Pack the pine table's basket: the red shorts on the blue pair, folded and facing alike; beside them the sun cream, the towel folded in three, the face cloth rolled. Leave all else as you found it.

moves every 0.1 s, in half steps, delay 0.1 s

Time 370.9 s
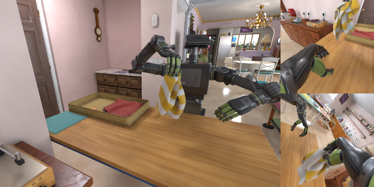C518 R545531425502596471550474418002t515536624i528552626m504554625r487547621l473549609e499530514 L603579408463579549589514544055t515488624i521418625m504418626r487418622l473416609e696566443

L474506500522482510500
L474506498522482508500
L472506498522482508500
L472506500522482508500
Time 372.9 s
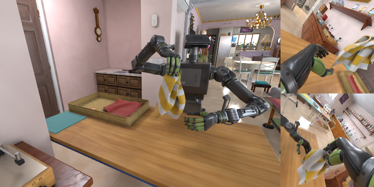C518 R545531425502596471550474418002t515536624i528552626m504554625r487547621l473549609e499530514 L563584411412509546546500589055t515488624i521418625m504418626r487418622l473416609e684588447

hold
hold
hold
hold
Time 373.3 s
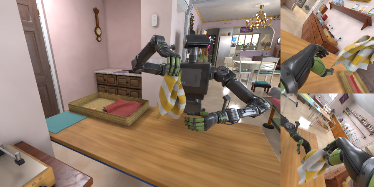C518 R545531425502596471550474418002t515536624i528552626m504554625r487547621l473549609e499530514 L564584411412509546546500589055t515488624i521418625m504418626r487418622l473416609e684588447

hold
hold
hold
hold
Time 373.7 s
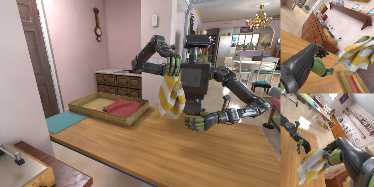C518 R545531425502596471550474418002t515536624i528552626m504554625r487547621l473549609e499530514 L564584411412509546546500589055t515488624i521418625m504418626r487418622l473416609e684588447

hold
hold
hold
hold
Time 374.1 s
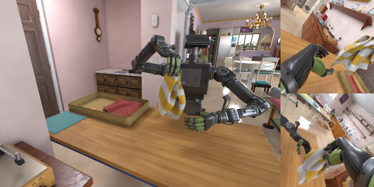C518 R545531425502596471550474418002t515536624i528552626m504554625r487547621l473549609e499530514 L564584411412509546546500589055t515488624i521418625m504418626r487418622l473416609e684588447

hold
hold
hold
hold
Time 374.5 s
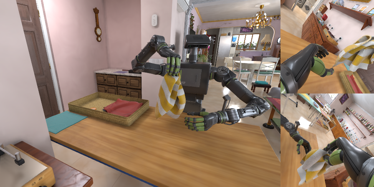C518 R545531425502596471550474418002t515536624i528552626m504554625r487547621l473549609e499530514 L564584411412509546546500589055t515488624i521418625m504418626r487418622l473416609e684588447

hold
hold
hold
hold
